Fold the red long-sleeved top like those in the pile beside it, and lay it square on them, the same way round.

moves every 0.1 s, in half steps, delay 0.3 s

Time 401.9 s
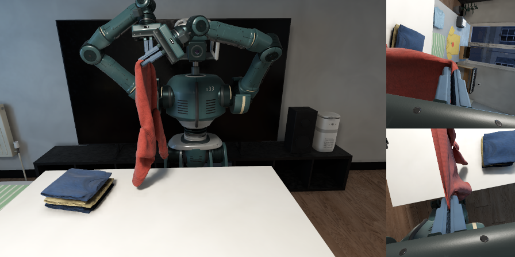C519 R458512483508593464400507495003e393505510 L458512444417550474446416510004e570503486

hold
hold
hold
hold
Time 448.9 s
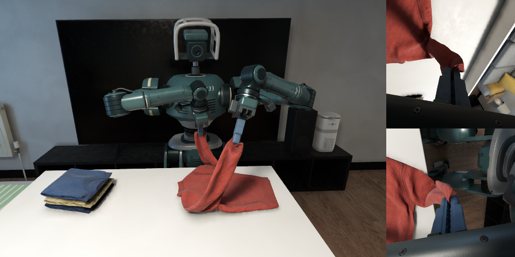C519 R505591493504594535479467592003e429549459 L531569417472588461503460409003e604549478

R477516496494490499500 L505506547516502500500
R477516496492490498500 L505508547516502500500
R480516495492490498500 L505508547515502502500
R479516497494490499500 L505508547515504502500
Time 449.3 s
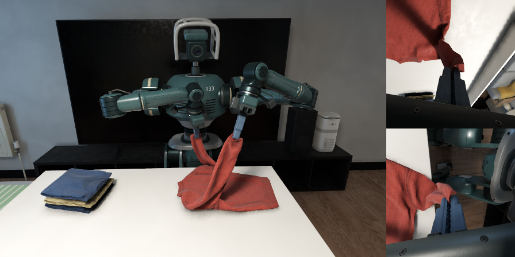C519 R500594492504595531472471592003e425551459 L533569428470591471501470405003e607549480

R480516498494490499500 L506510545515504502500
R481514496495490497500 L505512544515502502500
R486514497495490497500 L505514544513502501500
R488512498496494500500 L506514542512502500500
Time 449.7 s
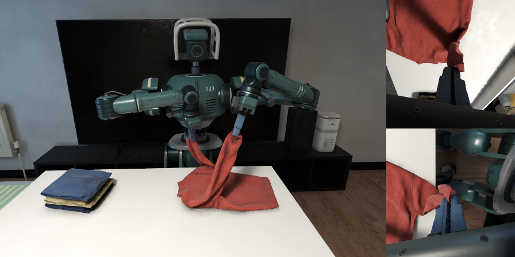C519 R496598491503597526465477591003e421552460 L534571438469593482499480402003e610550483

R488510500496494500500 L507516541512502500500
R488510500497494498500 L507520541512502500500
R489510499498494499500 L506524538510500499500e514506515
R491510500498496499500 L504524537510502499500e514504515
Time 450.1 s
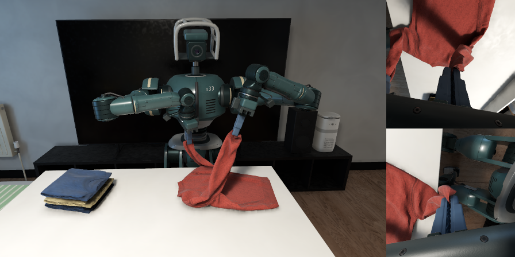C519 R493601491503597523460480589003e418554461 L535575447468594491498490401003e613552485

R493506500498496499500 L505520531507502500500
R497504501 L504514521504500500500
R500502500 L501508510504500500500
hold
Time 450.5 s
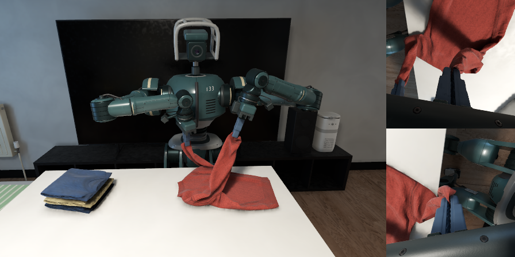C519 R491603491503598521456482588003e416555462 L537580455469595497497496400003e616554488

L500500500
hold
R500500500
hold
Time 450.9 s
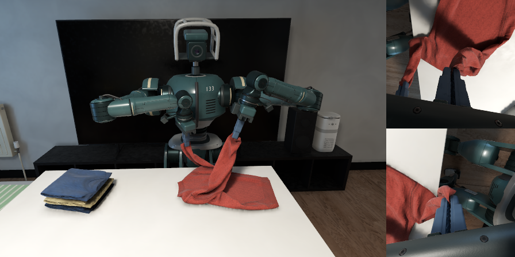C519 R491603491503598521456482588003e416555462 L537581457469595499497498400003e617554489

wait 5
L501510505500496500500
L502520513503492499500
L504530516504486500500
L507536516506482501500
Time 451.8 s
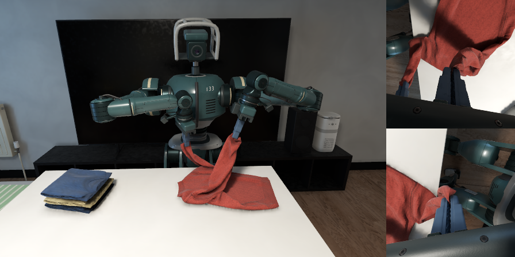C519 R491603491503598521456482588003e416555462 L537581457469595499497498400003e617555489

L509536512507482500500
L509532508507482500500
L512528502506478501500
L516526496508474502500
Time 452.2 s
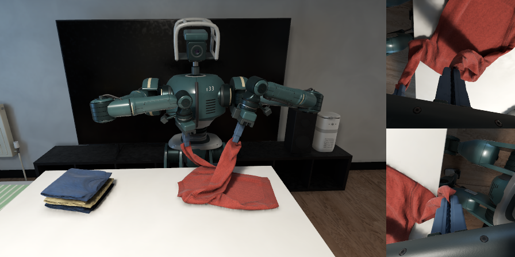C519 R491603491503598521456482588003e416555462 L538587460469595498507501400003e619557492

L520522489511472501500
L522520482511470501500
L523520476510470503500
L524518474510470503500
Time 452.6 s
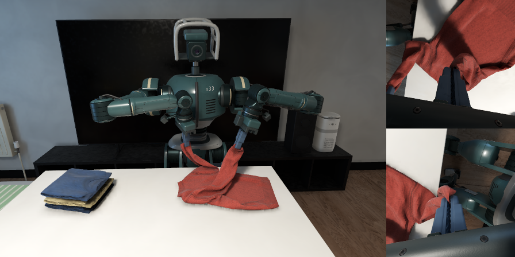C519 R491603491503598521456482588003e416555462 L541594460469595499526507404003e623560496

L525518473510470503500
L523518472510470503500
L519520471511470501500
L516522472511472501500
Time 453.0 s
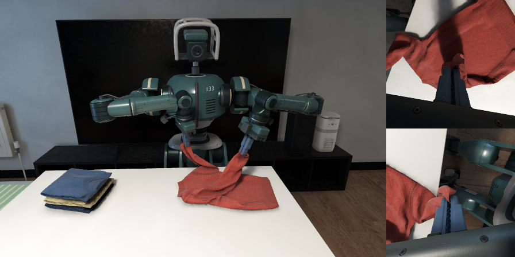C519 R491603491503598521456482588003e416555462 L547598455467594499547516413003e624562499

L514520471508472502500
L515520469508472502500
L513522468511472501500
L512522468512472502500e494498490
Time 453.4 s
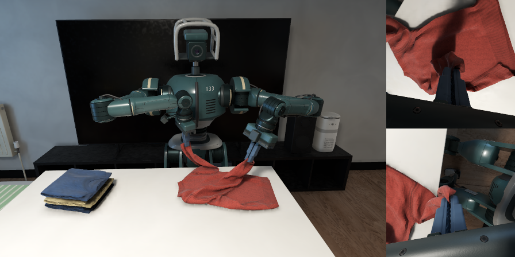C519 R491603491503598521456482588003e416555462 L551603448465594499565523427003e624563499

L512522468510472503500e495500493
L512522470510472503500
L510526474510472503500
L509526475511474501500
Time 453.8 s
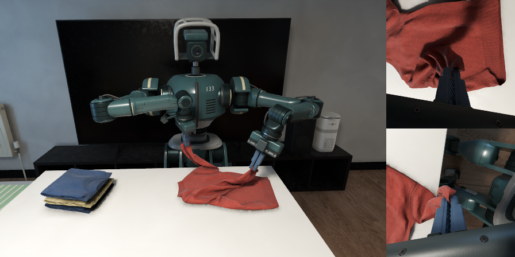C519 R491603491503598521456482588003e416555462 L553608441464593499578530445003e623564497

L509528475512478502500
L508530477511480504500
L507532479510478506500
L508532482511480504500
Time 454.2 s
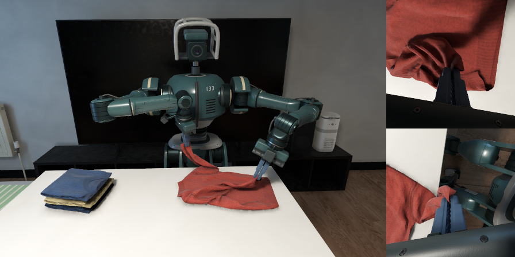C519 R491603491503598521456482588003e416555462 L556613435462593499587535465003e621566495

L506526485510484503500
L503518490505488503500
L502510497503494502500
hold
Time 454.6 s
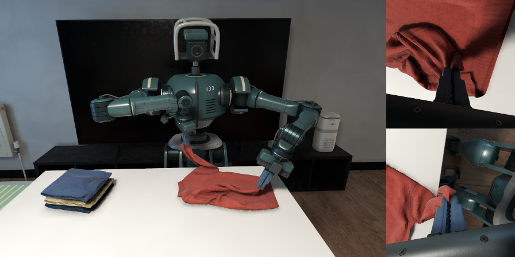C519 R491603491503598521456482588003e416555462 L557620431459591502590541482003e619569493

hold
hold
hold
hold
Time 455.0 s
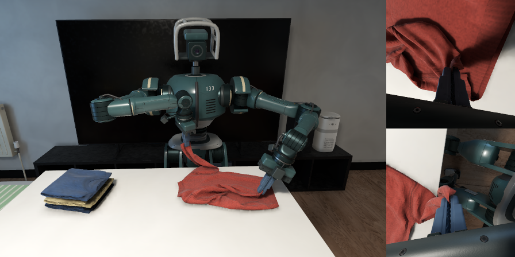C519 R491603491503598521456482588003e416555462 L558622430458591502590542486003e619570493

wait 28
L503500499500498500500
L507502500
L512502500502498501500
L516502500502498504500
L516502500
L515504502502498501500
